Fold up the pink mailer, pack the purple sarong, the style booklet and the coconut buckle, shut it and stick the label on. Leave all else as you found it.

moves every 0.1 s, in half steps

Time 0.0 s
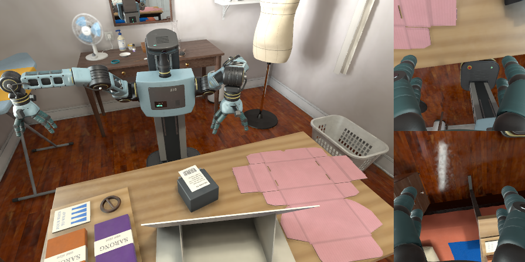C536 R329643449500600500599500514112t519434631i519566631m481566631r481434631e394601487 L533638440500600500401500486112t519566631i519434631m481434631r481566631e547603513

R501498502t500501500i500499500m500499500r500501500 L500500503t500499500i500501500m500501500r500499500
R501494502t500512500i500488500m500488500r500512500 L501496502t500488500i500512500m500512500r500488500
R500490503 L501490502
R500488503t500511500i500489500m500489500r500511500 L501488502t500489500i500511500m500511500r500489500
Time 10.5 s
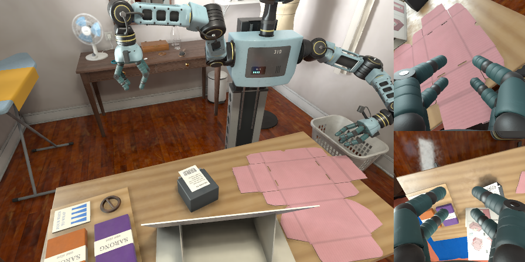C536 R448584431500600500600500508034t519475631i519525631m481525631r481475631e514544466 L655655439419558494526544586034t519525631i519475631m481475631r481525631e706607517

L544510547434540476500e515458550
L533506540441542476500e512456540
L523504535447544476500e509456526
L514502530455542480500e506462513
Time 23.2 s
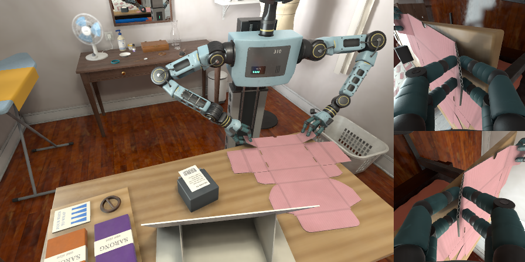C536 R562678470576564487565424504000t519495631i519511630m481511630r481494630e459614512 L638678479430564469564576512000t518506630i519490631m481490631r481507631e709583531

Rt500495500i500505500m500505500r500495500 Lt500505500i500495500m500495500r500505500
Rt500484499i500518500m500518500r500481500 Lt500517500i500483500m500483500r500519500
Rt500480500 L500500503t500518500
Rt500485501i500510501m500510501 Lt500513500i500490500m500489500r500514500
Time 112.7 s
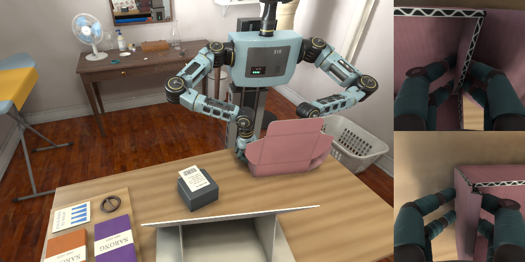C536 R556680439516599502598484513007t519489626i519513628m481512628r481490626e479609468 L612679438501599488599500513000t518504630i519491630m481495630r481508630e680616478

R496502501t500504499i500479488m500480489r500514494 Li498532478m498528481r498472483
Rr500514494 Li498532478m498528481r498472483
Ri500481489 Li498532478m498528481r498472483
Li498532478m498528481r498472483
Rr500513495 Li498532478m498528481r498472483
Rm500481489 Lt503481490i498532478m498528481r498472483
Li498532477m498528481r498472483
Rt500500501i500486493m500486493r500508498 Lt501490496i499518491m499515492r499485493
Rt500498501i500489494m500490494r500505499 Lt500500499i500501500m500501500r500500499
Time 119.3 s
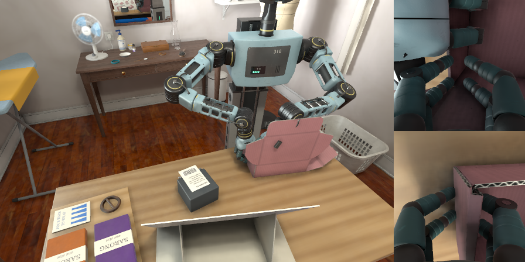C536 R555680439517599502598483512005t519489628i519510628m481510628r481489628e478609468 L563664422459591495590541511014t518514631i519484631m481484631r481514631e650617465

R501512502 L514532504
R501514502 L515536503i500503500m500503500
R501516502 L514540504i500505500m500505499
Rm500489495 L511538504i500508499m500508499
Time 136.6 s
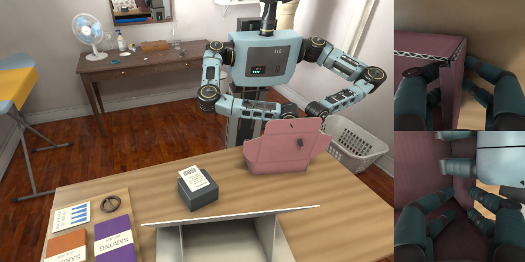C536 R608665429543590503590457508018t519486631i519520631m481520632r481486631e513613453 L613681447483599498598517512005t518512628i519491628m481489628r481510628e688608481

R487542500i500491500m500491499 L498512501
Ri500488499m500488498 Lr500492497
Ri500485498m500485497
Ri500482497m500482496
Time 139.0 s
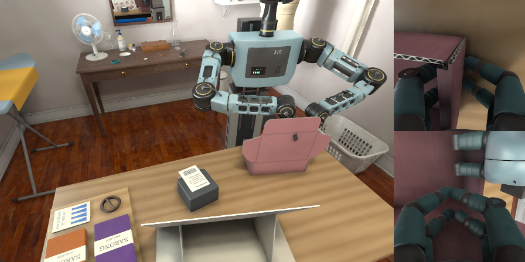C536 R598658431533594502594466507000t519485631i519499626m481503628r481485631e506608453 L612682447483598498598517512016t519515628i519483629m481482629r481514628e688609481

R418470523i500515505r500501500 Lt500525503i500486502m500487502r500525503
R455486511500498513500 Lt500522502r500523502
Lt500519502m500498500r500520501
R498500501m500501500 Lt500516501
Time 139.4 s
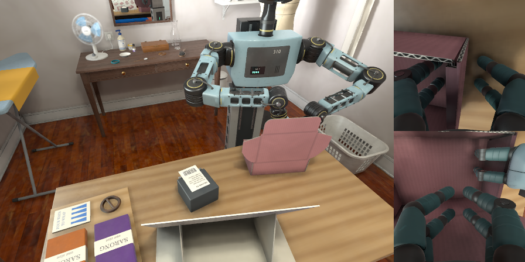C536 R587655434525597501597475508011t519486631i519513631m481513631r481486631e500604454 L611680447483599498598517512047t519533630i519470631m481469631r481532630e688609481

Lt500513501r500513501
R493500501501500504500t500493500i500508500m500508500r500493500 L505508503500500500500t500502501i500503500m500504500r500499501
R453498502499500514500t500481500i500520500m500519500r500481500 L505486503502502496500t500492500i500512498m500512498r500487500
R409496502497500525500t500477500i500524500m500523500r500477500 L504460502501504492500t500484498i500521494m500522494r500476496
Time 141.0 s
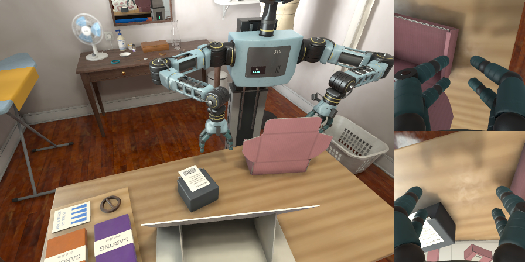C536 R516653429501600500600499509100t519442631i519558631m481558631r481442631e462594484 L626647448477597499593523527027t519522631i519479631m481478631r481522631e701595494

R356502481500504503500 L572464506507472528500
R357502480500506503500 L572468506512470524500
R357504477500508503500 L575472503513468523500
R358506474500510503500 L576476505515468521500
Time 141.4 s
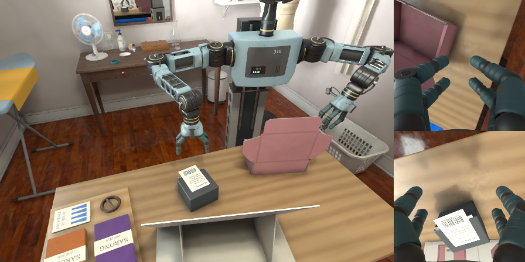C536 R492653425500600500600500506100t519442631i519558631m481558631r481442631e458592494 L638641449462593499583534544028t519522631i519478631m481478631r481522631e707592509

R356508473498510501500 L578478504515468521500
R356508473498510501500 L578480507515470521500
R356508473498510501500 L579478505515470521500
R359508473500510503500 L578478504514468520500
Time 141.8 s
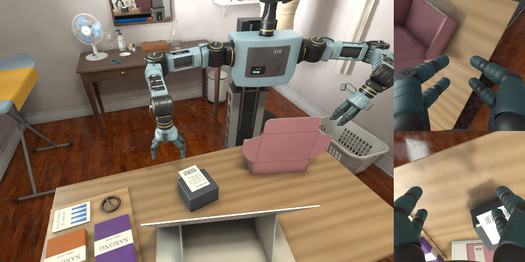C536 R468655421501600500600499500100t519442631i519558631m481558631r481442631e457592496 L650637449451587498569540561028t519522631i519478631m481478631r481522631e709590520

R359508473500510503500 L578480504515468521500
R370508474500508503500 L572482506514470520500
R408504482497506503500 L551488505
L527492504505490506500
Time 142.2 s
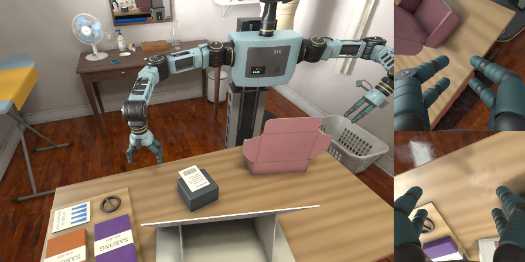C536 R447656416501600501600499496100t519442631i519558631m481558631r481442631e459593491 L662634449442581496553542574028t519522631i519478631m481478631r481522631e709588527

hold
hold
hold
hold
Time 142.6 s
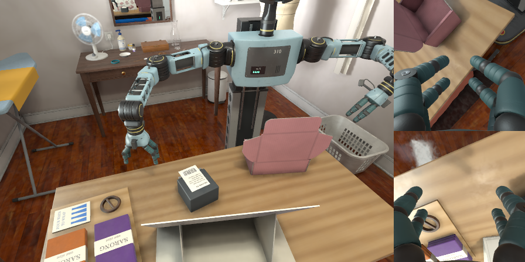C536 R445656416500600500600500495100t519442631i519558631m481558631r481442631e459593491 L663634450442581496551541575028t519522631i519478631m481478631r481522631e709588527

R501500502
hold
R503500500
hold
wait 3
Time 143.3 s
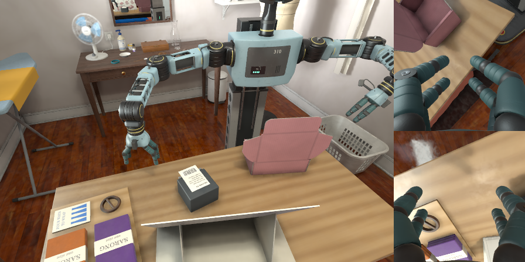C536 R445656415500600500600500495100t519442631i519558631m481558631r481442631e459593491 L663634450442581496552541575028t519522631i519478631m481478631r481522631e709588527

B500498502
B500490508
B500479516
B500467524
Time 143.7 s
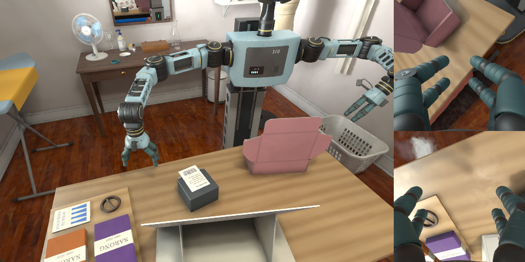C536 R445656411499600500600501498100t519442631i519558631m481558631r481442631e456593488 L661634452441581494549541577028t519522631i519478631m481478631r481522631e705588530

B500458532
B501449538
B501443543
B501438546
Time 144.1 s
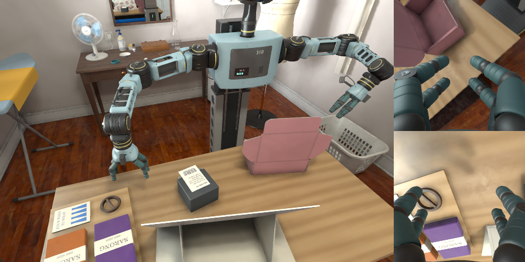C536 R438656394500600500600500509100t519442631i519558631m481558631r481442631e443593472 L648634459443581487540541582028t519522631i519478631m481478631r481522631e686588541

B502436548
L498500501 B502434549
B501435549
B501439546
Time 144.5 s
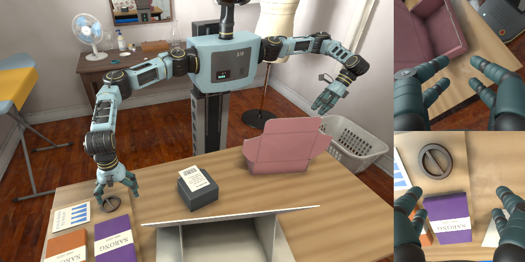C536 R432657371500600500597500523100t519442631i519558631m481558631r481442631e426593450 L631634465445581479528541587028t519522631i519478631m481478631r481522631e657588552

B501444542
B501451537
B501459531
B500468524
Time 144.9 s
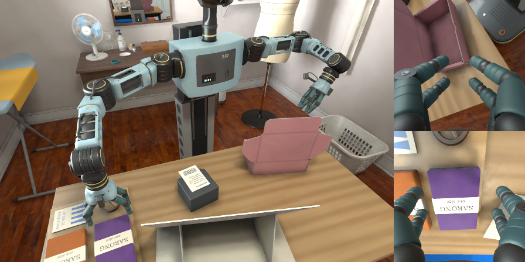C536 R431657354500600500594500533100t519442631i519558631m481558631r481442631e416593431 L619634468448581474519541589028t519522631i519478631m481478631r481522631e635588558

B500479516
B500490508
hold
hold
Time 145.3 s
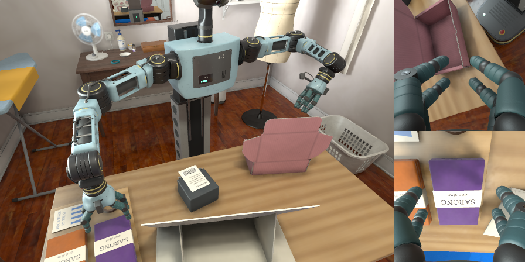C536 R431656351500600500594500535100t519442631i519558631m481558631r481442631e414593426 L617634469448581473517541590028t519522631i519478631m481478631r481522631e628588559

hold
hold
hold
hold
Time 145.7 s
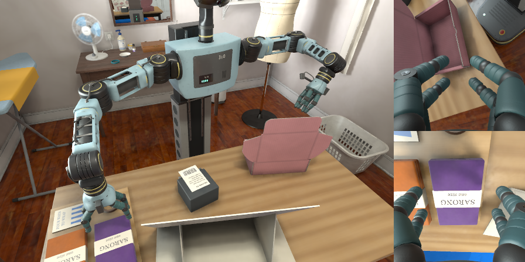C536 R431657351500600500594500535100t519442631i519558631m481558631r481442631e414593426 L617634469448581473517541590028t519522631i519478631m481478631r481522631e628588559

hold
hold
Rt500499500i500501500m500501500r500499500
Rt500491497i500509497m500509497r500491497
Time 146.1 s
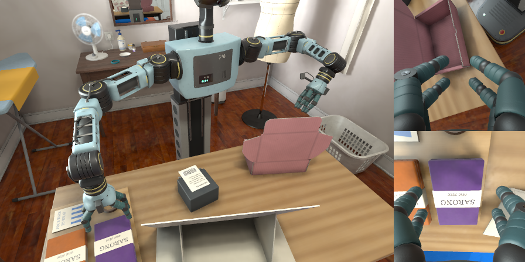C536 R431656351500600500594500535101t519441631i519558631m481559631r481442631e414593426 L617634469448581473517541590028t519522631i519478631m481478631r481522631e628588559

Rt500478492i500523492m500522492r500477492
Rt500470486i500531485m500531485r500469486
Rt500473484i500529484m500529484r500471484
hold
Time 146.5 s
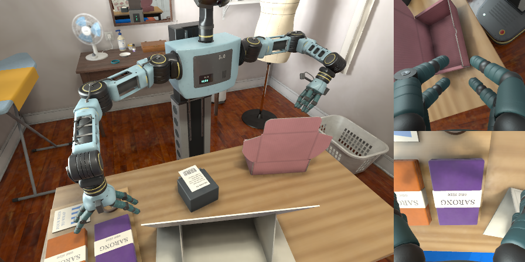C536 R431656351500600500594500535112t519410617i519589618m481589618r481411618e414593426 L617634469448581473517541590028t519522631i519478631m481478631r481522631e628588559

hold
Ri500503497m500503497
hold
R500500500t500510507i500489507m500490507r500510507
R502506496t500513508i500487508m500487508r500513508
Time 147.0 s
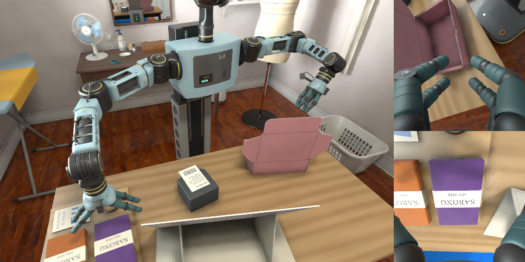C536 R431657351500600500594500535112t519411617i519590617m481590617r481410617e414593426 L617634469448581473517541590028t519522631i519478631m481478631r481522631e628588559

R502512490t500513508i500488507m500488507
R504516489t500512507i500489506m500490505r500509505
R504518486t500512508i500489507m500489507r500510506
R504518486t500511507i500488507m500488507r500511507
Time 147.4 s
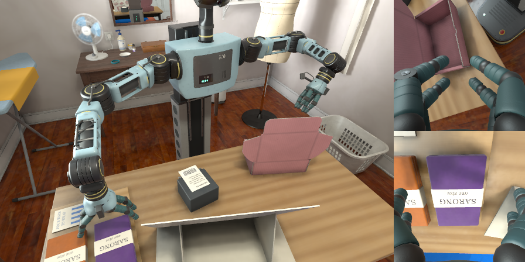C536 R432659349500600500594500535112t519426626i519576625m481577624r481422624e416594424 L617634469448581473517541590028t519522631i519478631m481478631r481522631e628588559

R504516486t500504503i500489507m500489507r500512507
R504516486t500504503i500496503m500496503r500505503
R504516486i500497502m500497502r500505503
R503516487t500503501i500498501m500498501
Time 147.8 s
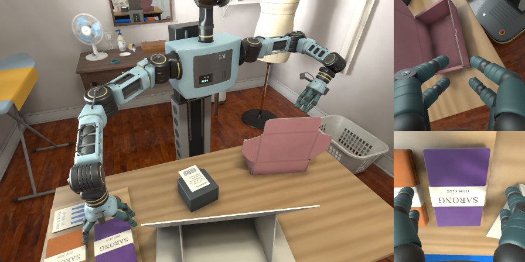C536 R433662346500600500594500535112t519431630i519569629m481570629r481431629e419596421 L617634469448581473517541590028t519522631i519478631m481478631r481522631e628588559

R504516486
R503516487m500498501
R504518486
R504522489
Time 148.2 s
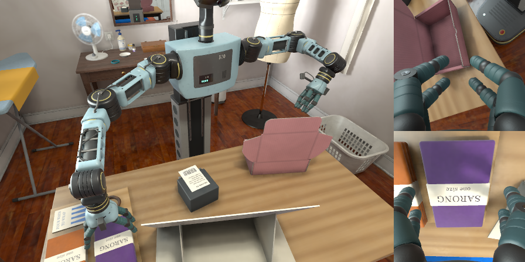C536 R433665344500600500594500535112t519433630i519568630m481568630r481432630e423598419 L617634469448581473517541590028t519522631i519478631m481478631r481522631e628588559

R504528492
R502538496
R502546499
R500550500
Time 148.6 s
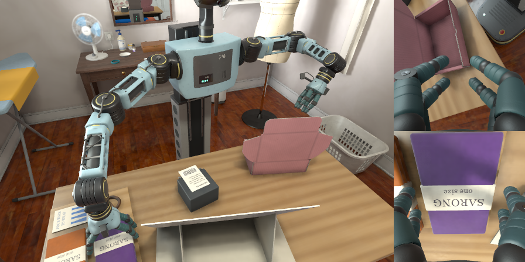C536 R434672343500600500594500535112t519432630i519568630m481568630r481433630e426600417 L617634469448581473517541590028t519522631i519478631m481478631r481522631e628588559

R500546503
R498530501
hold
Rt500498499r500501500
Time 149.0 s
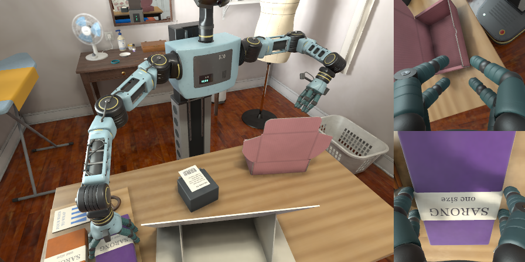C536 R433677343500600500594500535112t519432630i519568630m481568630r481432630e428603417 L617634469448581473517541590028t519522631i519478631m481478631r481522631e628588559

Rt500503501i500492503m500492503r500509503
Rt500509503i500484505m500484505r500518505
Rt500514504i500478505m500478505r500524506
Rr500523506
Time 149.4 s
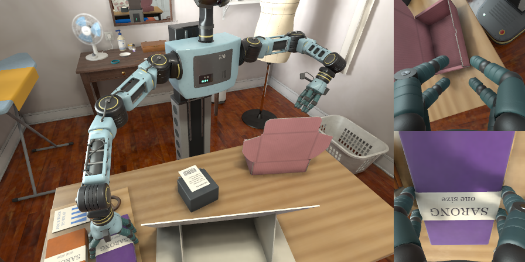C536 R433677343500600500594500535110t519436631i519562632m481562632r481436631e428603417 L617634469448581473517541590028t519522631i519478631m481478631r481522631e628588559

Ri500482504m500481504
Rr500521505
hold
Rr500520504
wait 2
R500492503i500488502
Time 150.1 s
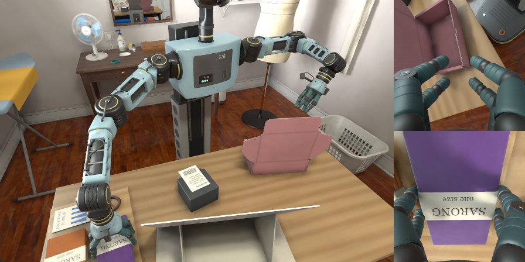C536 R433677342500600499594501535102t519439632i519557633m481558633r481439633e428603417 L617634469448581473517541590028t519522631i519478631m481478631r481522631e628588559

R500482503
R500460503
R500440503
R501424504
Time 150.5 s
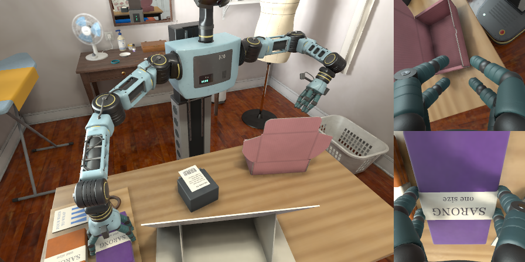C536 R433671343500600500594500535101t519440632i519557633m481558633r481440633e426601418 L617634469448581473517541590028t519522631i519478631m481478631r481522631e628588559

R500422513500498500500
R502426540500492500500
R503436573502484499500
R503450606502478499500
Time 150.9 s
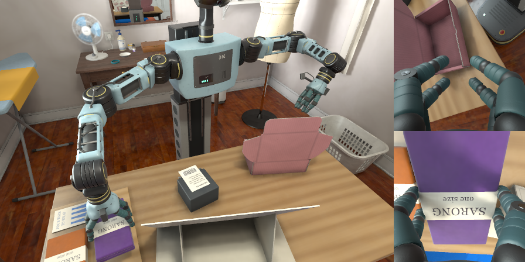C536 R434659349500600499592501540101t519440632i519557633m481558633r481440633e418596422 L617634469448581473517541590028t519522631i519478631m481478631r481522631e628588559

R507460629502474499500
R516468639502470499500
R530474641503468500500
R555478628504466499500
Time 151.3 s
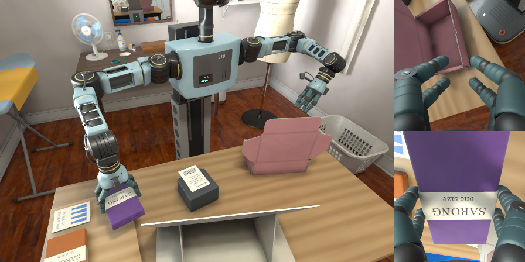C536 R437654371499600498584502555101t519440632i519557633m481558633r481440633e404589438 L617634469448581473517541590028t519522631i519478631m481478631r481522631e628588559

R579482613504466499500
R603484592504466499500
R619488573503466497500
R629492560503468497500
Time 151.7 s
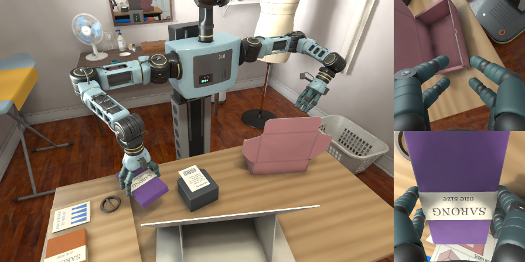C536 R453652385499600499572501570101t519440632i519557633m481558633r481440633e401586442 L617634469448581473517541590028t519522631i519478631m481478631r481522631e628588559

R634494556503468497500
R633496559502470499500
R630494564502470499500e546528436
R625496571502470499500e552524437
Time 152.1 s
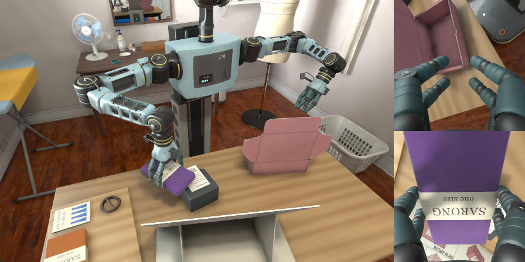C536 R475651395499600500559501581101t519440632i519557633m481558633r481440633e407591433 L617634469448581473517541590028t519522631i519478631m481478631r481522631e628588559

R618496579502470499500e556522439
R612496587502470499500e564524440
R608498595500470497500e571526442
R604498599500470497500e577522442
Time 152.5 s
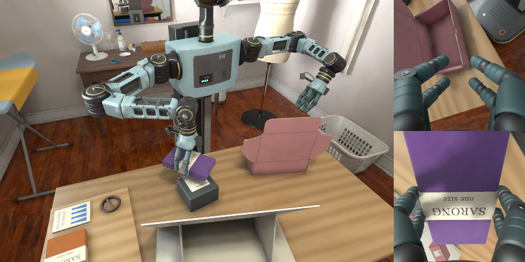C536 R494651409499600500544501590101t519440632i519557633m481558633r481440633e417595423 L617634469448581473517541590028t519522631i519478631m481478631r481522631e628588559

R602498603500470497500r500517503e593526443
R599498603502470499500e604528444
R601498601502470499500e618532448
R604498599502470499500e630528454
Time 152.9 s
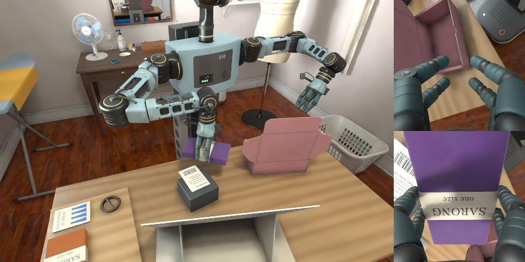C536 R511651425499600500528501596101t519440632i519557633m481558633r481440633e434599413 L617634469448581473517541590028t519522631i519478631m481478631r481522631e628588559

R607498593502468499500e643524463
R615498581502468499500e652518474
R622498568500470497500
R629498554500470497500
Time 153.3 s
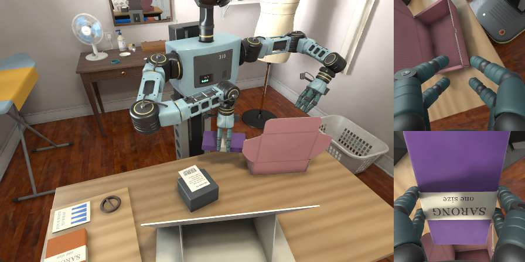C536 R531651438499600500511500599101t519440632i519557633m481558633r481441633e458603408 L617634469448581473517541590028t519522631i519478631m481478631r481522631e628588559

R634498541500470497500
R638500530500474497500
R637502520500478497500
R639504506
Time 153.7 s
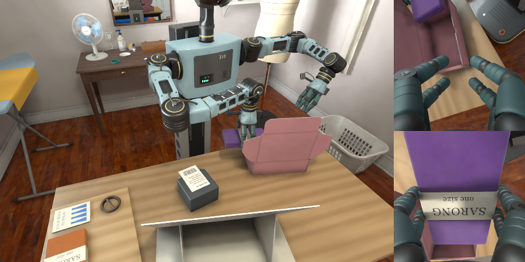C536 R554652443499600500496500600101t519440632i519557633m481558633r481441633e482603411 L617634469448581473517541590028t519522631i519478631m481478631r481522631e628588559

R640506494
R639508484
R633512479
R612524476t500506502
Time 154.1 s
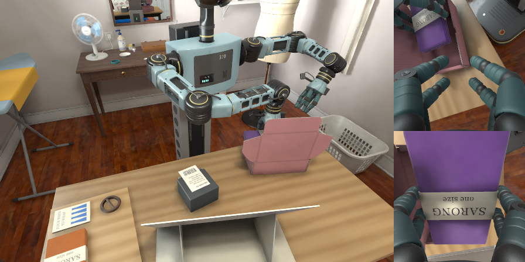C536 R577654441498600501494499600101t519440632i519557633m481558633r481441633e501602420 L617634469448581473517541590028t519522631i519478631m481478631r481522631e628588559

R582538474
R546556478
R520570484
R504576489
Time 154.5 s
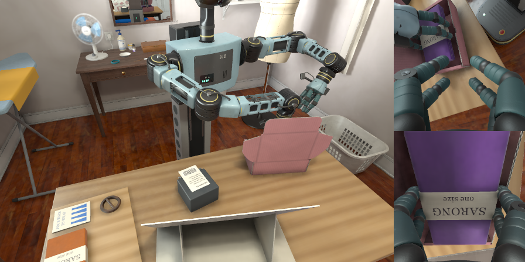C536 R585663438499600500494500600101t519440632i519557633m481558633r481441633e509604428 L617634469448581473517541590028t519522631i519478631m481478631r481522631e628588559

R499574493
R498564494499500498500
R497554497e504516512
R496544498
